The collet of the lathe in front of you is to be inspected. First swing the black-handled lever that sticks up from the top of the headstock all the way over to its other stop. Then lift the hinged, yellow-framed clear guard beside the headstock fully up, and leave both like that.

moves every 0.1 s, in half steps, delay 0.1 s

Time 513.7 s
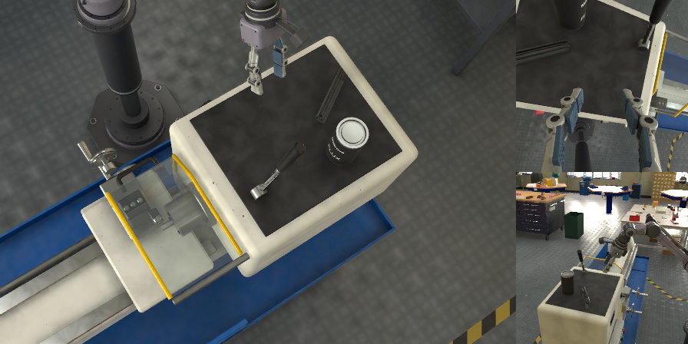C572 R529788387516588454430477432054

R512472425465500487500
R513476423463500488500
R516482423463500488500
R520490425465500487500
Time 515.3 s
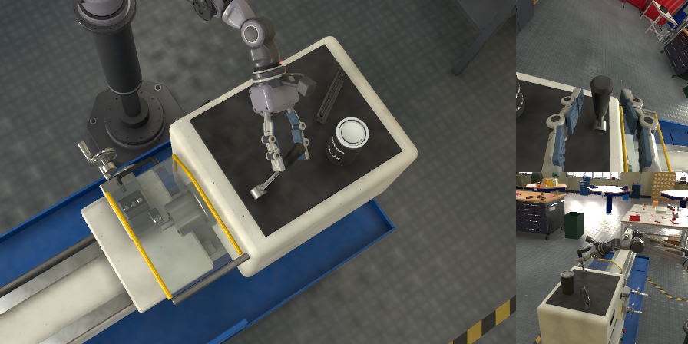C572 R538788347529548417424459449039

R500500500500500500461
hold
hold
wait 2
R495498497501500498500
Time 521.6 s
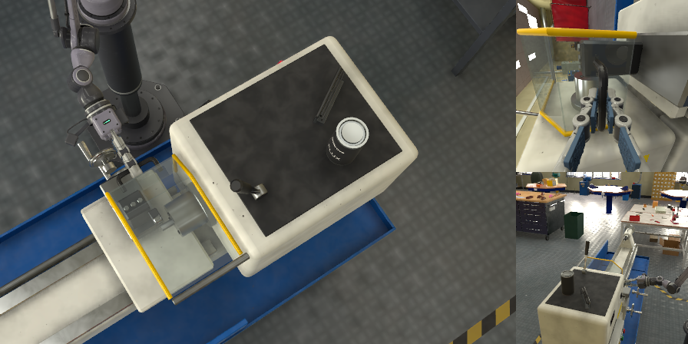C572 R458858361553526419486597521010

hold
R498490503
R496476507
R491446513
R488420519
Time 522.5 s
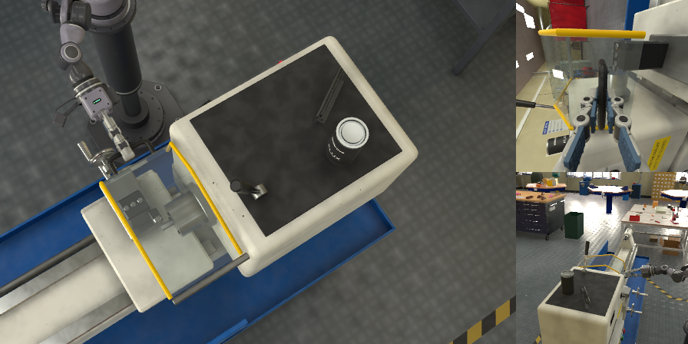C572 R455832365553529420484596524010

R503378495493500496500
R508378488
R512378481
R516380475
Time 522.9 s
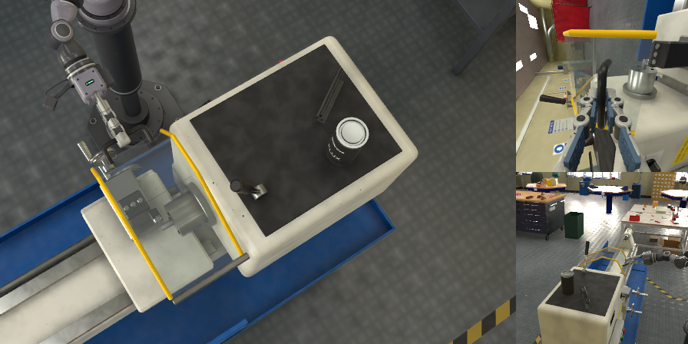C572 R456808363553528420485596523010

R520384468
R525388461
R529390454
R534394451
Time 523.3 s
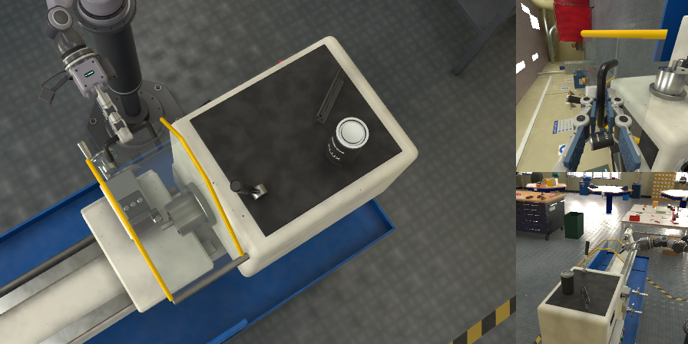C572 R461786356553528420485596523010

R538400444492500497500
R542404439
R545410434
R548416429
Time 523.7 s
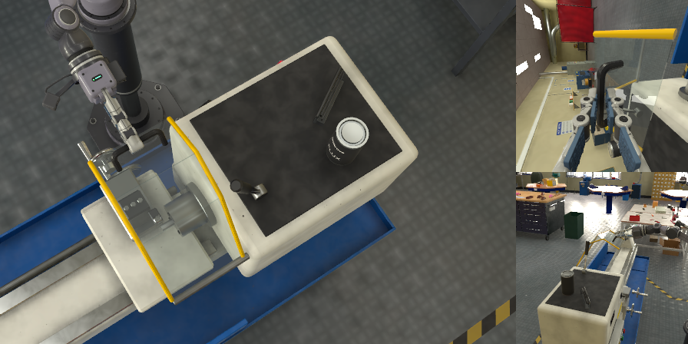C572 R469768343553527420485596523010

R547426430
R544438435
R537452445
R531462456
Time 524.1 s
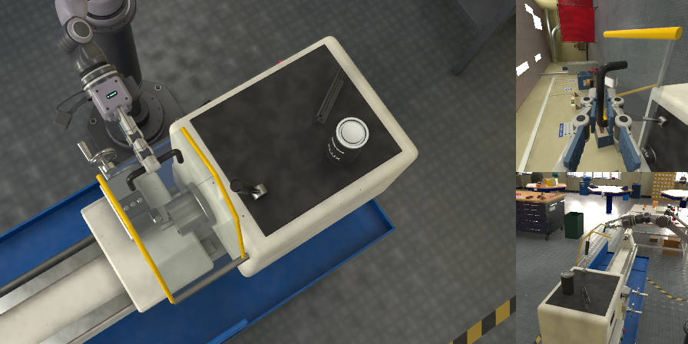C572 R477756331553527420485596523010

R524470466
R519476474493500496500
R515482481
R512484484
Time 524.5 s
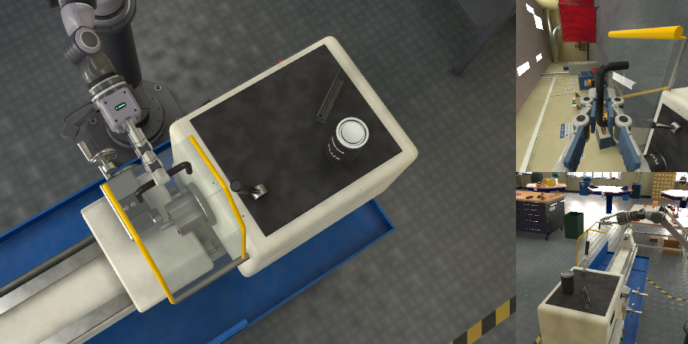C572 R480753326553527420485596522010

hold
hold
hold
R507500493495500497517
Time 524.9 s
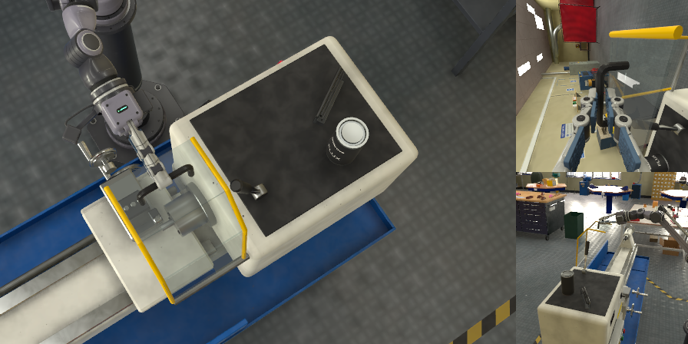C572 R481753325553527420486596522010

hold
R506504494496498500500
hold
R497500505
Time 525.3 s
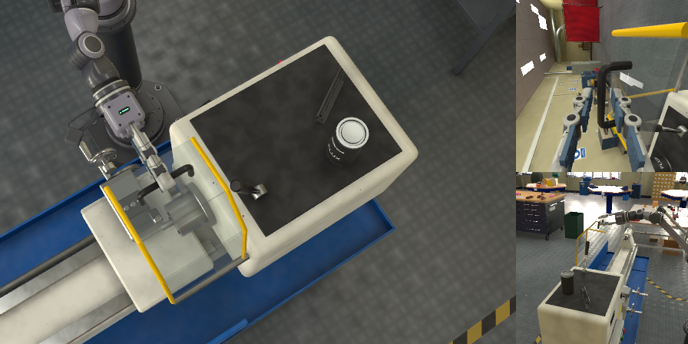C572 R482753324554524419487597520027

R491498511502500501500
R482492524503500502500
R470486543503500502500
R458480559
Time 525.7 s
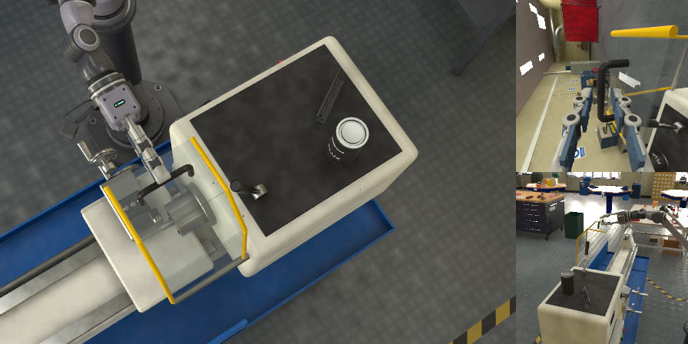C572 R478751330554526420486597522027

R450476570502500501500
R453474574502500501540
R458476566500500500540
R466482549500500500540
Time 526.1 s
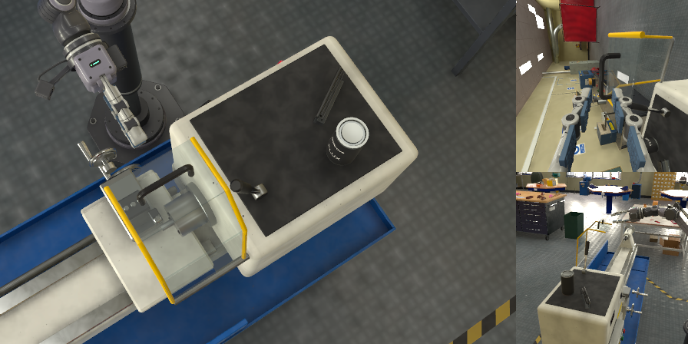C572 R468746345553526420485596522047

R480488532500500500533
R489494517
hold
hold
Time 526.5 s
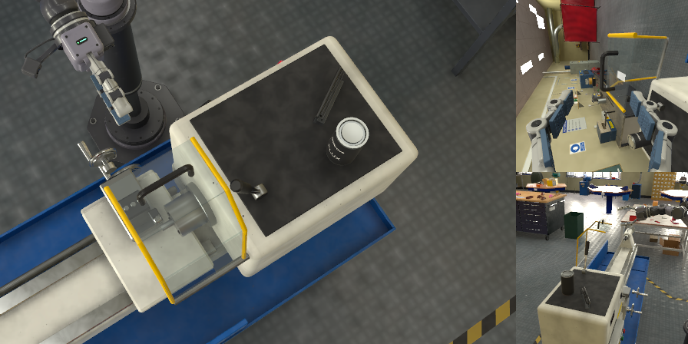C572 R465744349553526420485596522080

R500500500
hold
hold
hold
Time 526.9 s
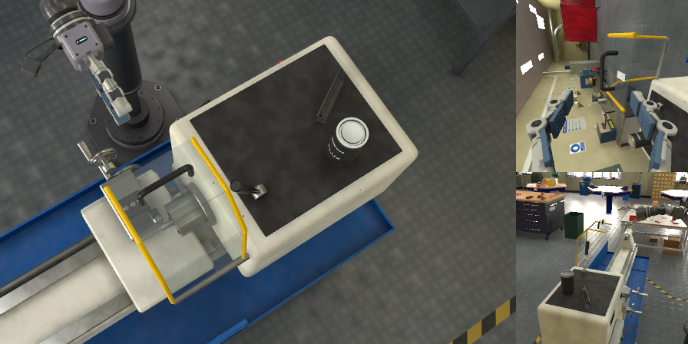C572 R465744349553526420485596522080

hold
hold
hold
hold
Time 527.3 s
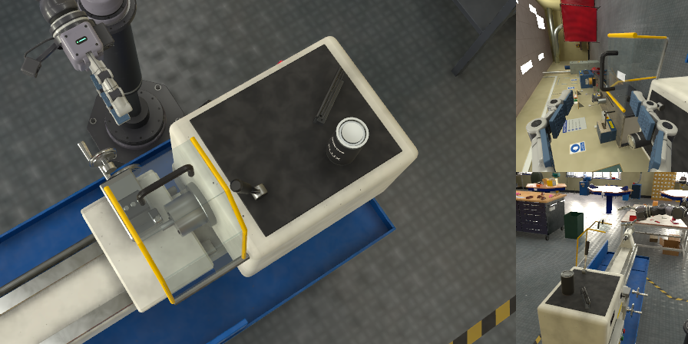C572 R465744349553526420485596522080

done
